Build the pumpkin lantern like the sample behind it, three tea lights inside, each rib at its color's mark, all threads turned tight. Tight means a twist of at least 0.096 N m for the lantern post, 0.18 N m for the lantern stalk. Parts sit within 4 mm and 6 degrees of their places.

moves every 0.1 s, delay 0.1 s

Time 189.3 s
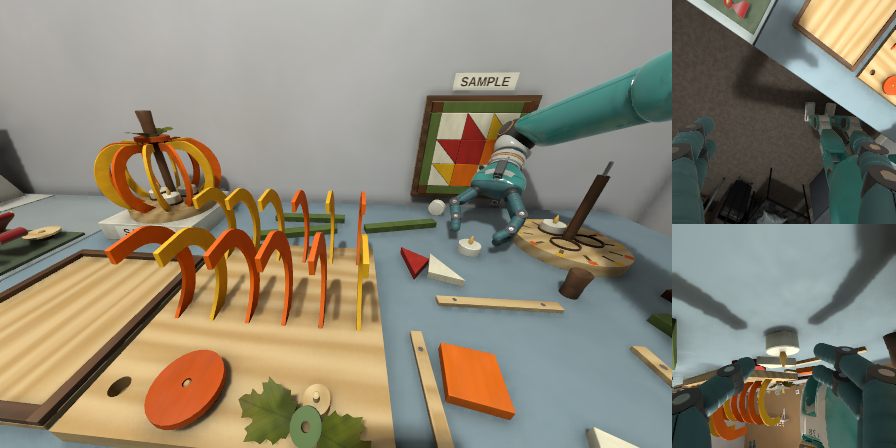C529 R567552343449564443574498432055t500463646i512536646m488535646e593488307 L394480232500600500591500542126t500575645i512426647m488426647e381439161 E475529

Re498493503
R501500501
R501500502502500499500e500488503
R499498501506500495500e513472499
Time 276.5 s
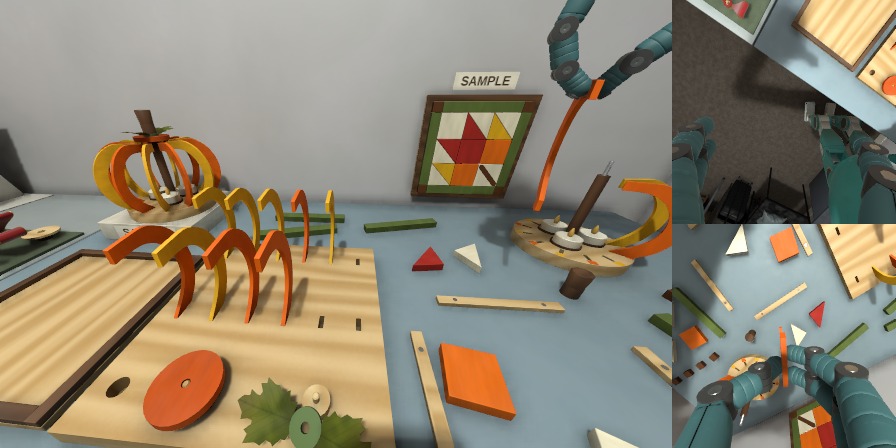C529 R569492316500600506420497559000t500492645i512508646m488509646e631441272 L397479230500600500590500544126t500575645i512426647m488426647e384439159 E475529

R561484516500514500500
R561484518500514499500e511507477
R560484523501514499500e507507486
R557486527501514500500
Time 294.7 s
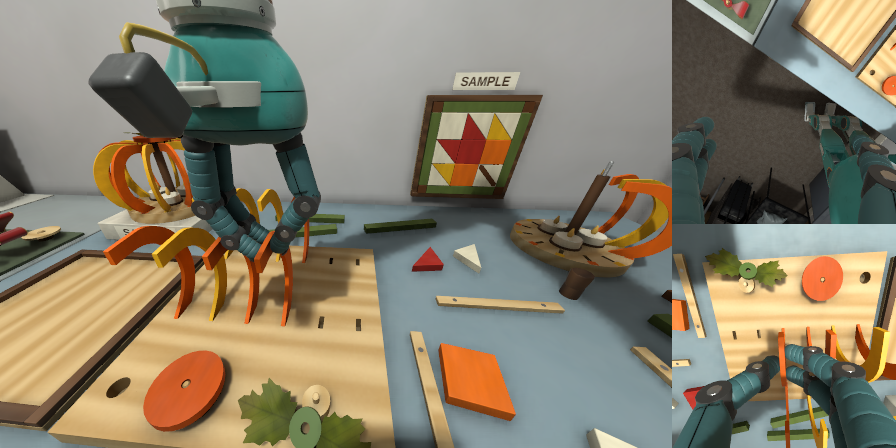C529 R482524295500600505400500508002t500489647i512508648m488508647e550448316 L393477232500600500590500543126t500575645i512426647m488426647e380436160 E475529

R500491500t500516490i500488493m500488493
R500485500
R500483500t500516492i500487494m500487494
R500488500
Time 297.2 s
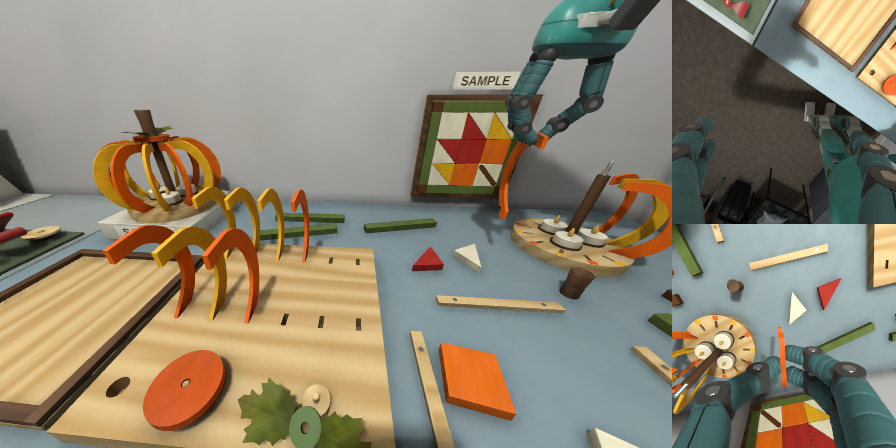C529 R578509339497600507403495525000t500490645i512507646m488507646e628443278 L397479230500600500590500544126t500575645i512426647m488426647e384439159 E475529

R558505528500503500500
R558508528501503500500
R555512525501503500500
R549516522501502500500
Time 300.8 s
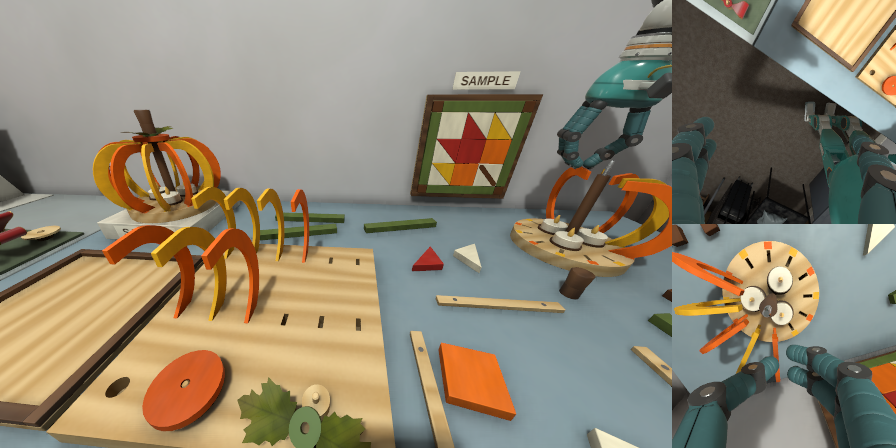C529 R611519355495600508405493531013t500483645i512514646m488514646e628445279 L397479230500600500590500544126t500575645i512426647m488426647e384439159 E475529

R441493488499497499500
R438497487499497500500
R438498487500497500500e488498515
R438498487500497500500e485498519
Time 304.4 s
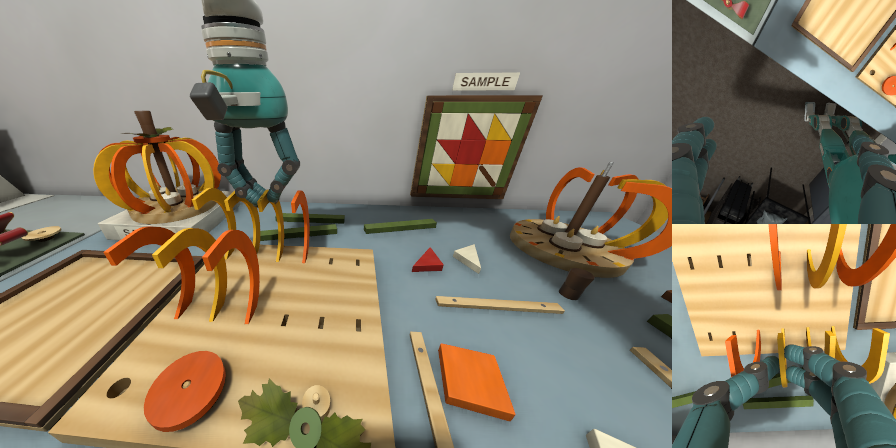C529 R473524325500600505400500508002t500488646i512507647m488508647e545451316 L393477232500600500590500543126t500575645i512426647m488426647e380436160 E475529

R500490500t500514493i500490495m500490495
R500485500t500516492i500488494m500489494
R500484500m500488495
R500489500
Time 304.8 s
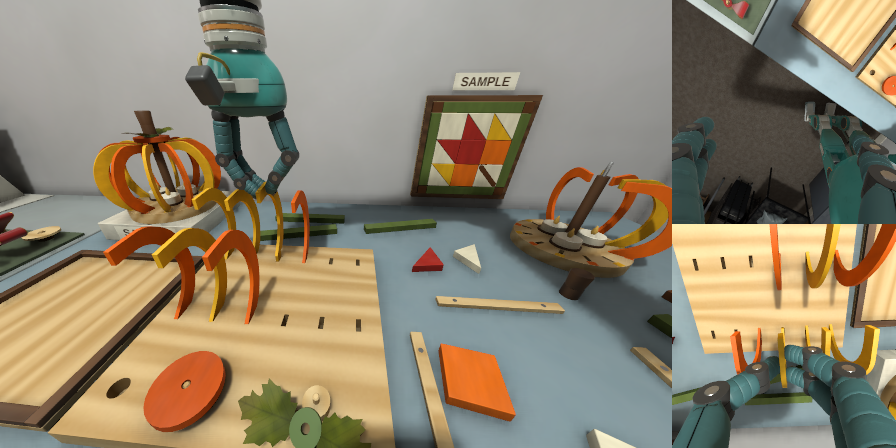C529 R473519325500600505400500508000t500490644i512507646m488507646e546448315 L393477232500600499590500543126t500575645i512426647m488426647e380436160 E475529

R500496500
hold
hold
R503489508
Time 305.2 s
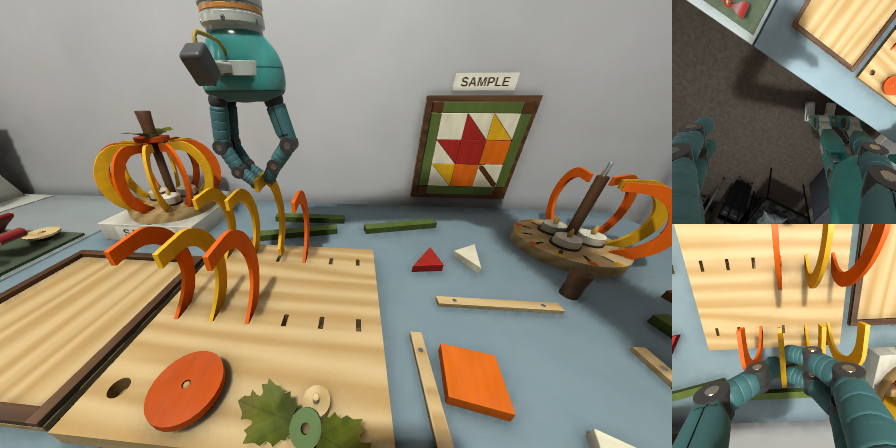C529 R473517325500600505400500508000t500490644i512507646m488507646e546448315 L393477232500600499590500543126t500575645i512426647m488426647e380436160 E475529

R507479518500499500500e506489499
R515477533500498501500e513489500
R525483543500496501500e520495501
R539487543500496501500
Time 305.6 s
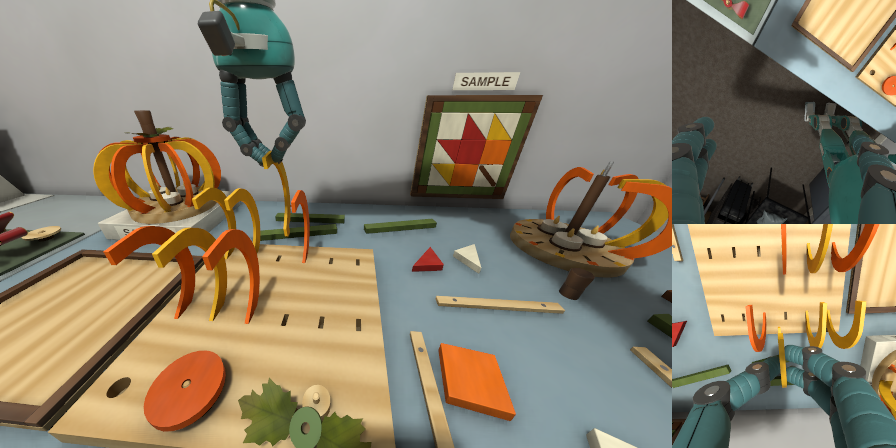C529 R481512336499600505400499506000t500490644i512507646m488507646e554447315 L396480232500600499591500542126t500575645i512426647m488426647e382439161 E475529

R550491534500496501500
R559496522500496501500
R563497512501497501500e557496493
R565499506501497500500e557495488
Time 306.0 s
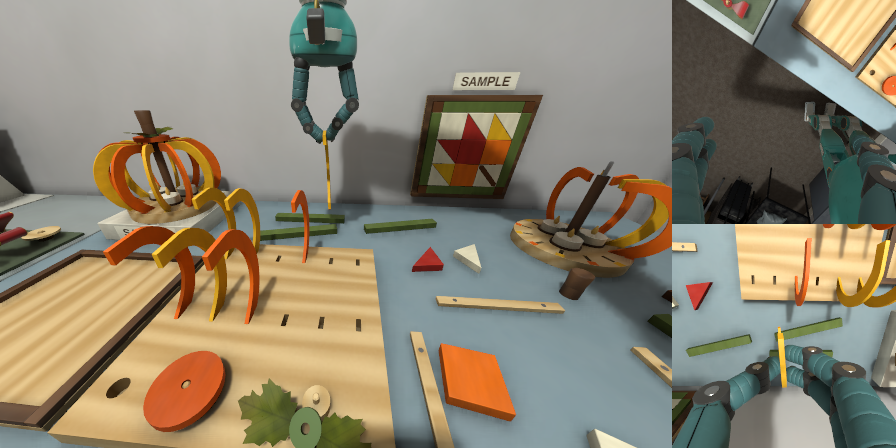C529 R500506348497600505400497500000t500490644i512507646m488507646e572444314 L393477232500600499590500543126t500575645i512426647m488426647e380436160 E475529

R565500504500497500500e555497484
R565501504499497500500e552499481
R564500506499497500500e548499478
R564500507500497501500e543500477
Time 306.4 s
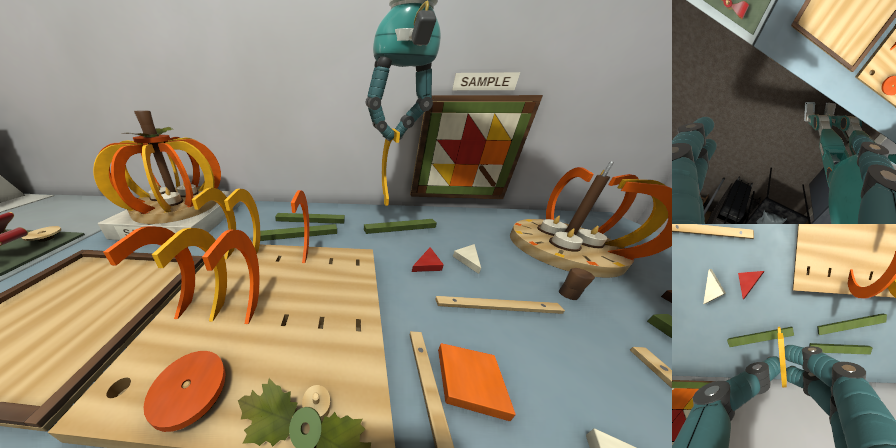C529 R529506350496600505400496495000t500490644i512507646m488507646e595443306 L393477232500600499590500543126t500575645i512426647m488426647e380437160 E475529

R565499507500497501500e540498474
R565500507499497500500
R565499507500497500500
R564501505500497500500
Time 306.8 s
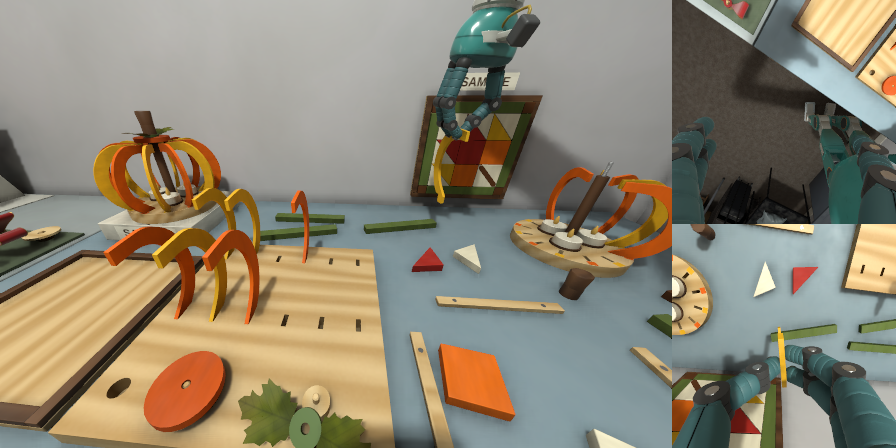C529 R557506353494600505401495491000t500490644i512507646m488507646e611443295 L393477232500600500590500543126t500575645i512426647m488426647e380436160 E475529

R564501505500497500500
R564504506500497500500
R563508506500497500500
R559513505500497500500
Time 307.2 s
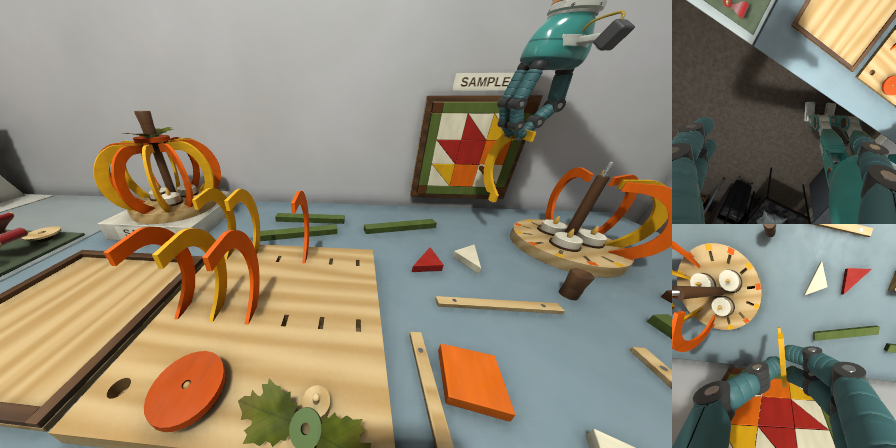C529 R585507356493600505401494486000t500490644i512507646m488507646e620443285 L393477232500600500590500543126t500575645i512426647m488426647e380436160 E475529

R554517503500497500500
R540519500500498500500
R524519497500499500500
R510512498
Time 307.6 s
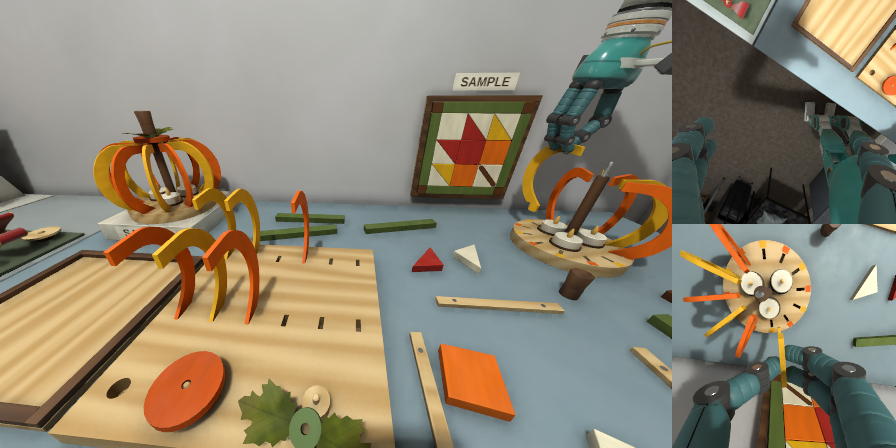C529 R605515357492600504402493483000t500490644i512507646m488507646e623444282 L393477232500600500590500543126t500575645i512426647m488426647e380436160 E475529

R503503499
hold
R500500500
hold
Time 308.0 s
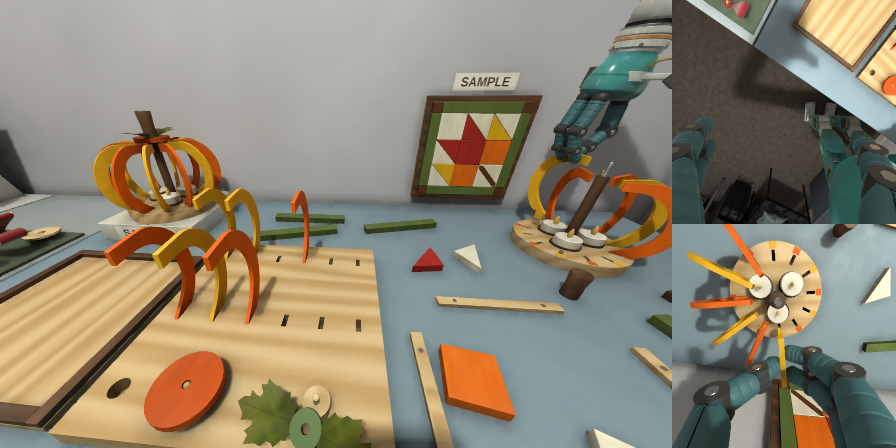C529 R607517356492600505402493483000t500490644i512507646m488507646e623444282 L393477232500600500590500543126t500575645i512426647m488426647e380436160 E475529

R500505500
R500509499500500501500
R500510499
R500508499
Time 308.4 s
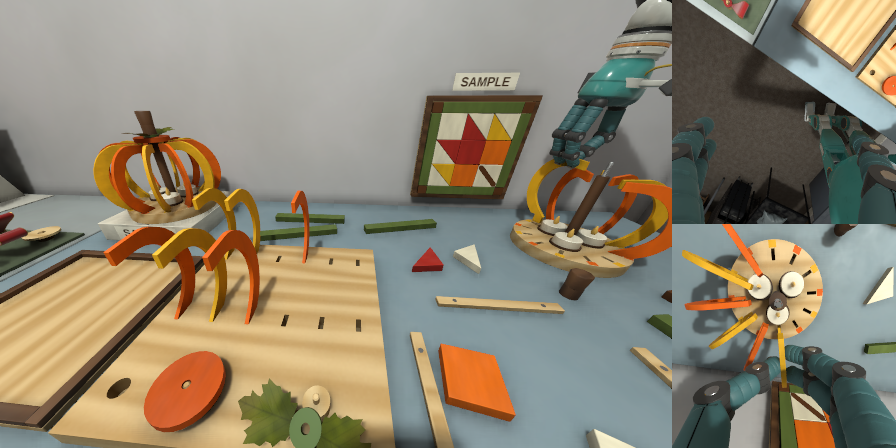C529 R607520356492600505402493483000t500490644i512507646m488507646e623445282 L393477232500600499590500543126t500575645i512426647m488426647e380436160 E475529

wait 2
R500500500
hold
R500501500
R500504500
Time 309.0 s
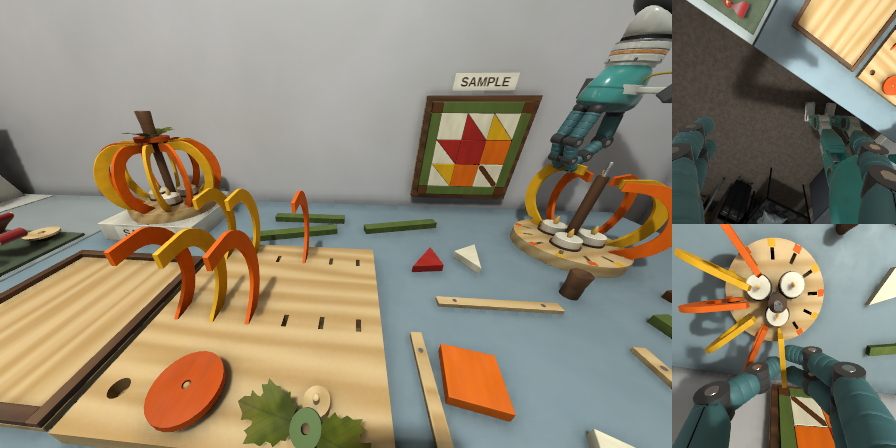C529 R607521356492600505402493483000t500490644i512507646m488507646e623445282 L393477232500600499590500543126t500575645i512426647m488426647e380436160 E475529

R500507500
R500508500
R500506500
hold
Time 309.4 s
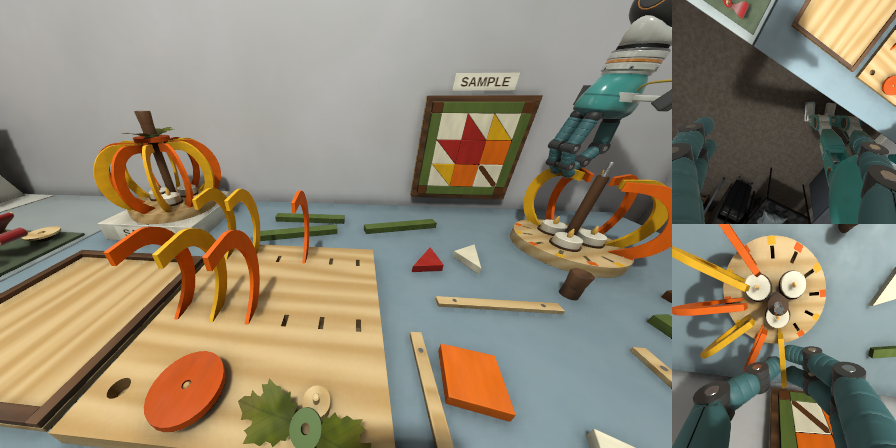C529 R607524356492600505402493483000t500490644i512507646m488507646e623446283 L393477232500600499590500543126t500575645i512426647m488426647e380436160 E475529

hold
Rt500511495i500491496m500491495
R499500501t500504499i500497499m500497499
R499499500t500499500i500501500m500501500
R497496500t500498500i500502500m500502500
R494486499t500497500i500503500m500503500
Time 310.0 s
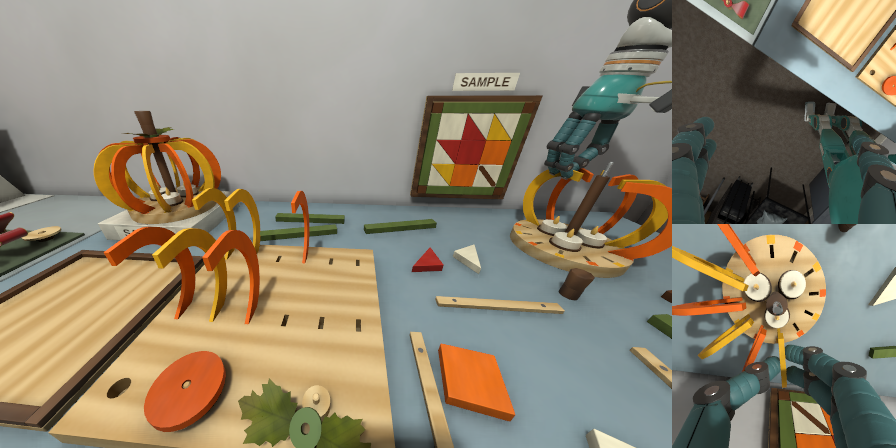C529 R609526355492600505402493483002t500489645i512508647m488508647e626448282 L396480233500600499591500542126t500575645i512426647m488426647e382439161 E475529

R487478497t500496500i500504500m500504500
R470479492500502500500t500490500i500511500m500510500
R454486488500503499500t500493500
R443493486500503499500m500507500
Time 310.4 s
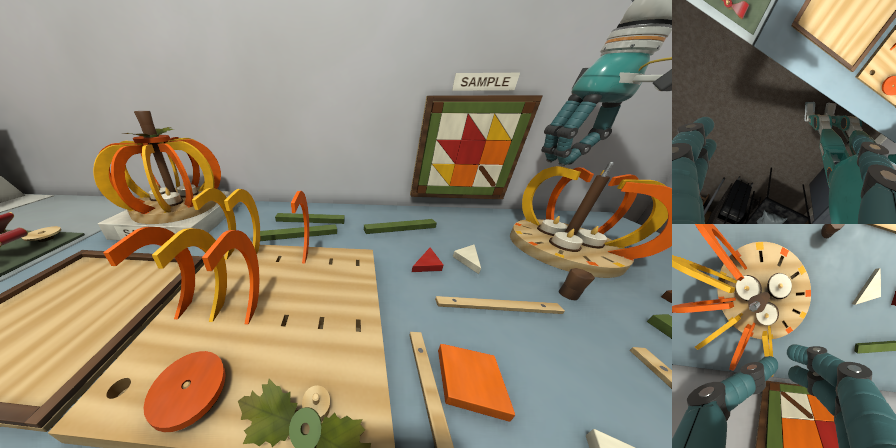C529 R597515353492600505401493484015t500482645i512515647m488515647e623443281 L393477232500600499590500543126t500575645i512426647m488426647e380436160 E475529

R440497485500504499500e491498510
R439497484500504499500e488498515
R439497485500504500500m500501500e485500518
R440498484499504500500t500499501e482501522
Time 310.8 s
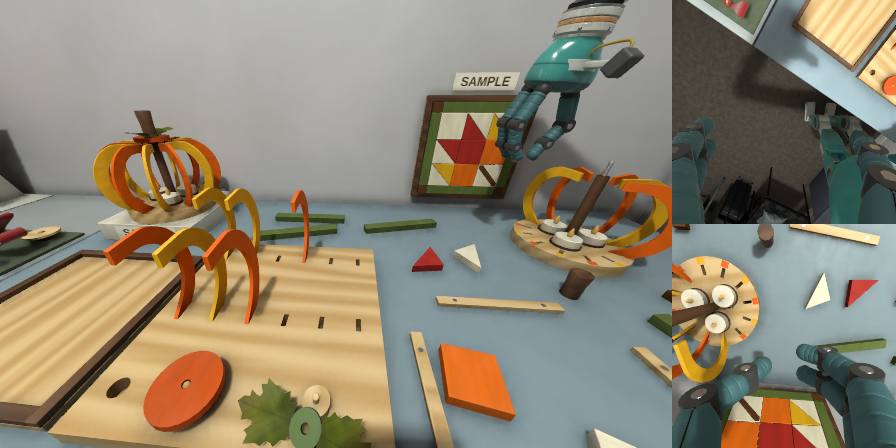C529 R571514347495600506401495489023t500480645i512520647m488519647e619443287 L393477232500600499590500543126t500575645i512426647m488426647e380436160 E475529

R439498484499504499500e477501525
R439497485500504499500
R438498485500504500500
R440500484500504500500
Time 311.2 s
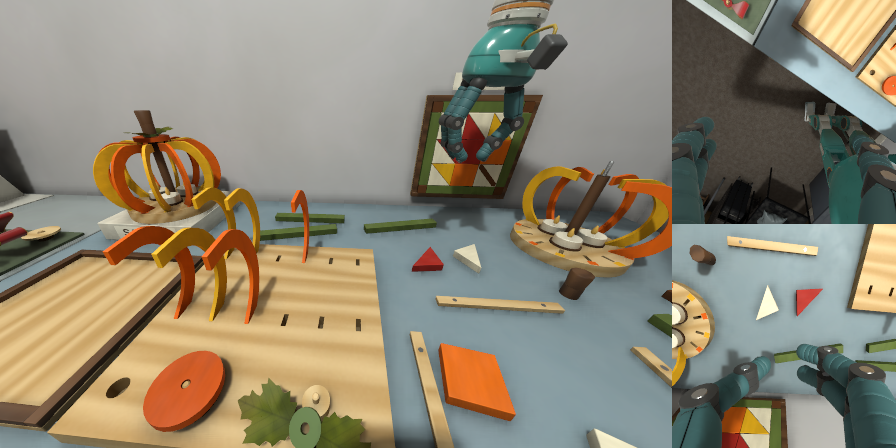C529 R545513340496600506400497495024t500479646i512520647m488520647e607444299 L393477232500600500590500543126t500575645i512426647m488426647e380436160 E475529

R439500485500504500500
R439500485500504499500e453500526
R440500485500504499500e449499523
R439499485500503500500e447499519
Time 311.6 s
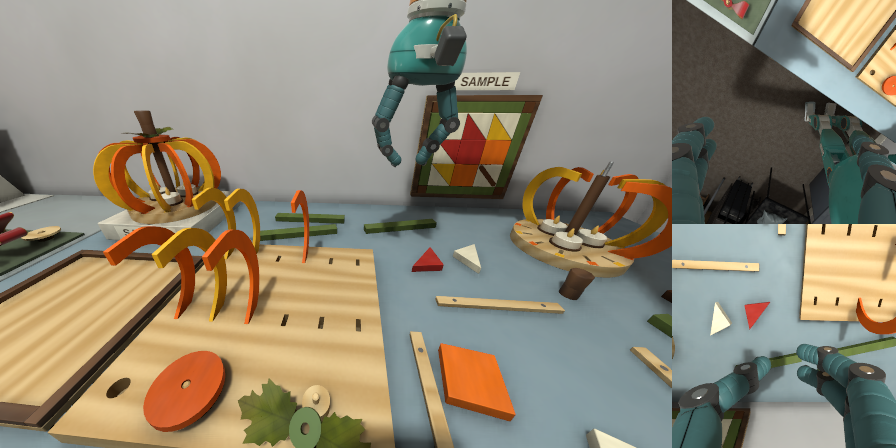C529 R518513333498600506400498501024t500479646i512520647m488520647e586444310 L393477232500600499590500543126t500575645i512426647m488426647e380436160 E475529

R440499485500503500500e446501515
R443501485500504500500e446502511
R448505486500503500500e450504507
R464512490500502500500e463507504
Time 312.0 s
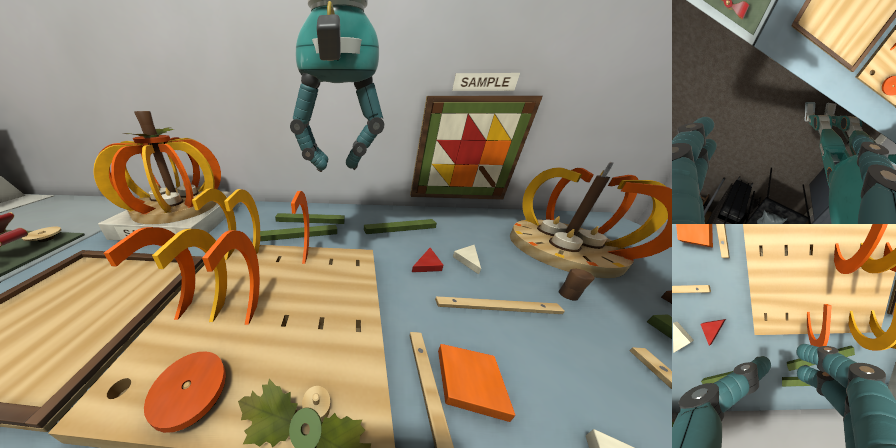C529 R493513327499600505400499507024t500479646i512520647m488520647e563445315 L393477232500600499590500543126t500575645i512426647m488426647e380436160 E475529

R479515495500501500500
R492512498
hold
hold
